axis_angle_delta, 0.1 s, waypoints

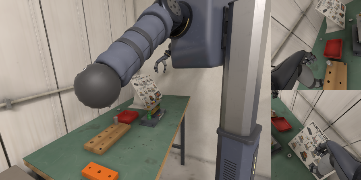R 501 -251 1113, 0 -1 -100, 77 64 0, 39, tips 15 20 124, 21 74 125, 4 74 126, -12 75 122, -28 76 109. L 388 309 1001, 0 0 -100, -91 41 0, 64, tips 15 -8 124, 21 -86 125, 4 -86 125, -12 -87 122, -27 -89 109. Base. Camera -240 598 1206, 78 -59 -21, -62 -78 -8

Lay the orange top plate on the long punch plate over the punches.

right position: 0.0 -0.1 0.0; rotation: 0.06 -0.21 -0.98 0.9; thumb: 0.0 0.0 0.0; index: 0.0 0.0 0.0; middle: 0.0 0.0 0.0; ring: 0.0 0.0 0.0; little: 0.0 0.0 0.0
left position: -3.9 3.4 0.0; rotation: 0.00 0.01 -1.00 5.5; gripper: 6.4; thumb: 0.0 0.0 0.0; index: 0.0 0.0 0.0; middle: 0.0 0.0 0.0; ring: 0.0 -0.1 0.0; little: 0.0 0.0 0.0
base: 0.0 0.0 0.0
